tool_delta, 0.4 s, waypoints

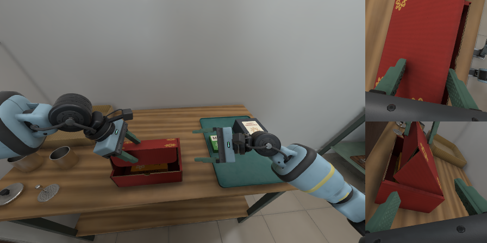R 52 351 280, -94 28 17, -6 -67 74, 87. L -166 351 260, 40 90 16, 11 12 -99, 63. Base. Camera 499, 0 65 76, 100 0 0

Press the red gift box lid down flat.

R500501501 L492524520519501509499 B500500500
